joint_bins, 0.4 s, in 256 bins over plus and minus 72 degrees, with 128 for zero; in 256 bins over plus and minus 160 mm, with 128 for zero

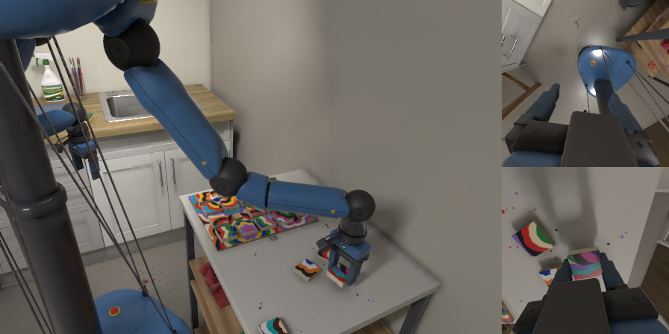R joints 67 31 62 0 -92 -49, 286 -711 896, 0 -1 -100, -32 -95 0, 53. L joints 7 -49 143 0 -94 -7, 147 223 934, 0 0 -100, 0 -100 0, 94. Torso joints 774. Base. Camera -391 -838 1571, 73 47 -49, 56 -83 5

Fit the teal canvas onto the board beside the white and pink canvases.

113 106 165 128 113 148 117 128 128 128 128 128 128 255 128 128 128 128
